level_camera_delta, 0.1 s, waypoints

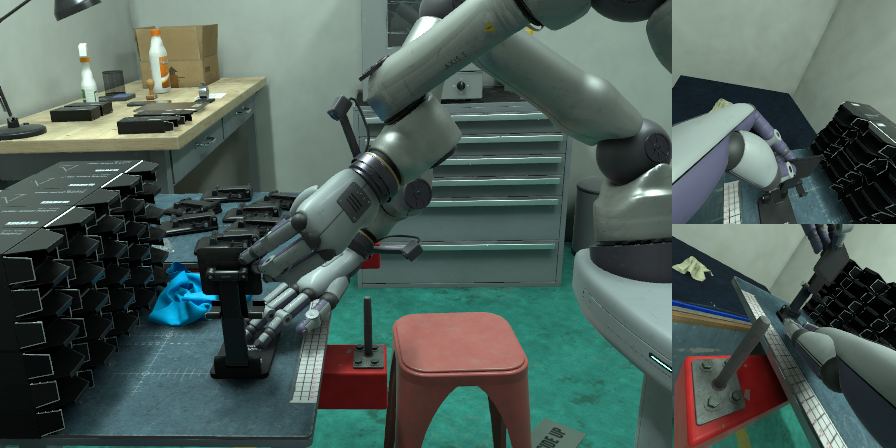R -51 470 835, -18 97 -14, -74 -23 -63, 34, tips 61 114 81, 33 158 106, 5 170 110, -22 160 106. L -102 273 698, -80 57 17, 15 -8 99, 0, tips 16 -41 137, 23 -56 138, 6 -55 135, -12 -53 134. Camera 1225, -1 32 95, 100 4 0

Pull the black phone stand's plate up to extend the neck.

R506515505506500492485t500500501i499496504m500479520r500499502 L499496500500500501500t503477491i499517493m500501499r500500500
